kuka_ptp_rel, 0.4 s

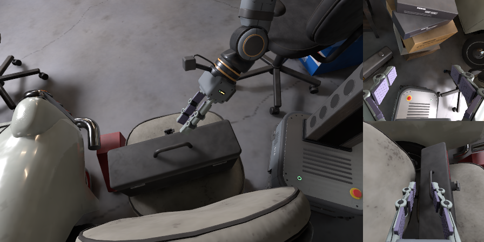R joints -57 59 91 -48 -29 -13, 269 -596 772, 62 -45 -65, -78 -48 -41, 32. L joints -46 26 121 22 -32 -150, 340 240 808, 64 -19 -74, 18 -90 39, 106. Torso joints 782. Camera 495 -504 1222, -44 -20 -87, -30 95 -7

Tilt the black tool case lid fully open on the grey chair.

R: PTP_REL {A1 1.04, A2 -1.37, A3 -0.89, A4 -0.77, A5 0.86, A6 -0.69}
L: PTP_REL {A1 0.19, A2 -0.41, A3 -0.79, A4 0.51, A5 0.47, A6 -0.96}
SET_torso({t1 -35.6})
